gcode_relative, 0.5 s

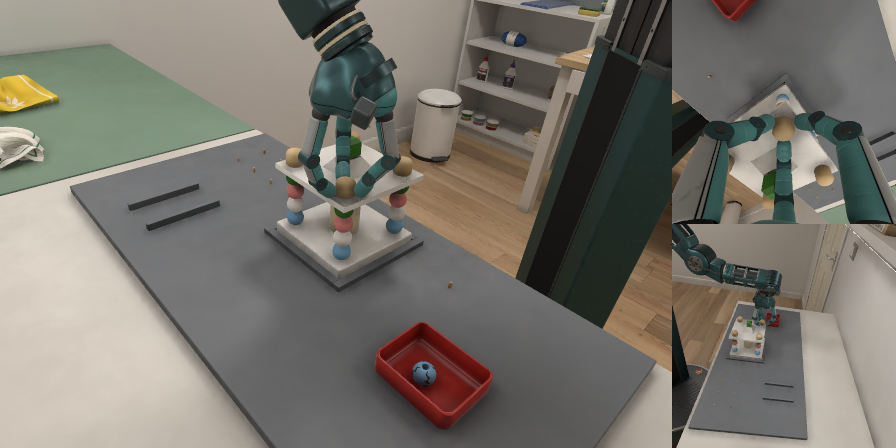R 409 329 154, 1 1 -100, 91 -41 0, 28, tips 0 -21 152, 20 11 152, -19 11 152. Base. Camera 425 835 429, -1 -83 -56, -100 -2 5

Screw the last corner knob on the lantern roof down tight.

G91 G1 X-0.4 Y-0.4 Z0.0 A0.0 B0.3 C-9.3 S6.6
M100 (thumb) 0.0 9.2 -3.8
M100 (index) -11.2 -6.4 -5.4
M100 (middle) 10.5 -6.2 -5.4
